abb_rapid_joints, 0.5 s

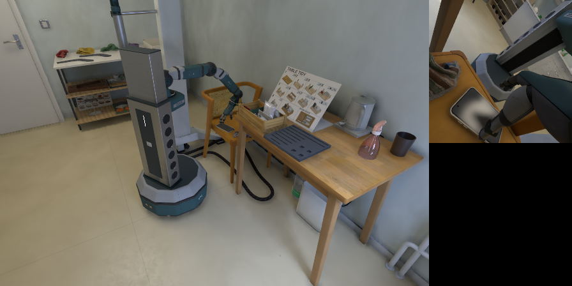R joints 26 83 56 79 166, 495 -217 535, 4 15 -99, -97 25 0, 96, tips 15 -10 124, 24 104 125, 6 104 125. Torso joints 499. Base. Camera -1013 -1082 1475, 69 46 -56, 54 -84 -2
MoveAbsJ [25.8,82.9,56.4,78.6,165.7], vmax, fine, tool0;
g_MoveTo 96.0;
Set_thumb [15.0,-10.5,123.5];
Set_index [23.6,104.0,124.7];
Set_middle [6.5,104.1,125.2];
Set_torso [498.9];
Set_base [0.0,0.0,0.0];

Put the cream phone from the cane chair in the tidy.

MoveAbsJ [23.5,94.6,42.7,80.4,167.1], vmax, fine, tool0;
Set_thumb [15.1,-10.6,123.8];
Set_index [23.6,103.7,124.9];
Set_middle [6.5,104.3,125.1];
